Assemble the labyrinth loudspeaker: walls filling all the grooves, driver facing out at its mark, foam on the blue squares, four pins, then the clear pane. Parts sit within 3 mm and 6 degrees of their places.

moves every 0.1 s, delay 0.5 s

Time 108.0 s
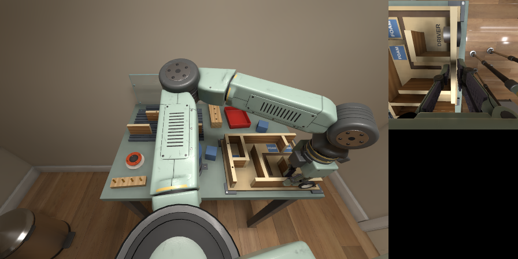C548 R577612303501600502503502400017e492552335 E486549

R453489533
R453492533
R453493533e453500478
R452495533e454494473
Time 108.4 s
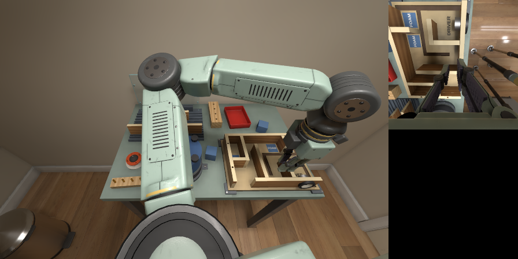C548 R563599313501600502502502400017e477550332 E486549

R451497534500499501500e457498473
R452500533e463498473
R453502534499500501500e467497473
R451503534e470500474
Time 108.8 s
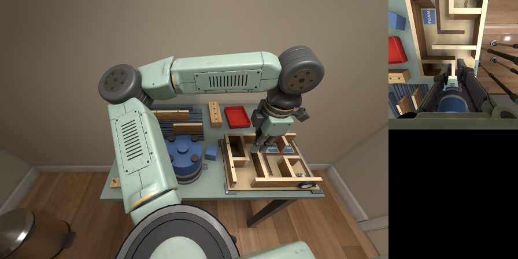C548 R546596324502600501502501400017e457553325 E486549

R452505533e474505477
R452506533e478497476
R453508533e482496478
R454510532
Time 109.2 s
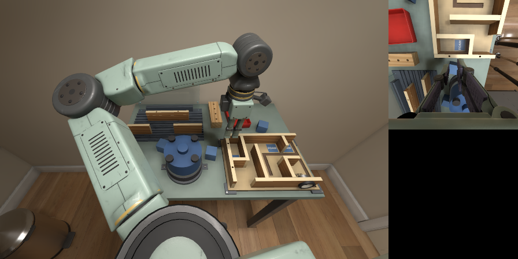C548 R526596338501600501503501400017e440552313 E486549

R457515531
R464520526
R474524519500500501500
R486523510
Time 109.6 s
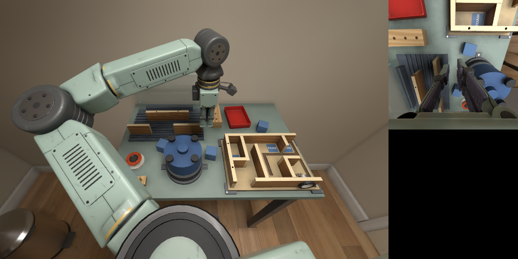C548 R506598351501600500503500400017e431552303 E486549

R494518504
R499511501
hold
R501501500
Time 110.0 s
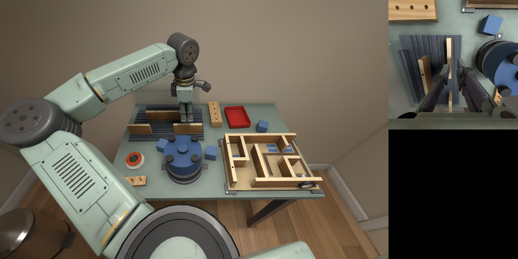C548 R491605361501600500503500400017e426558300 E486549

hold
hold
hold
hold
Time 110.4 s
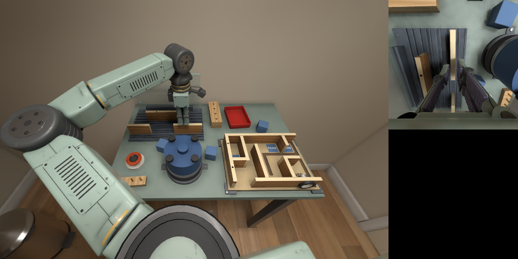C548 R489611363500600500503500400017e426560300 E486549

hold
R500505500
R500510500
R500517500
R500520500
R500518500
R500511500
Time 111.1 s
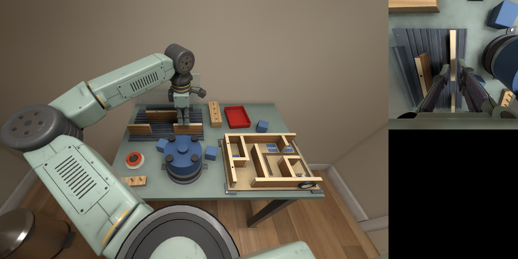C548 R489612363500600500503500400017e426560300 E486549

R500505500
hold
hold
R500500500500499500483
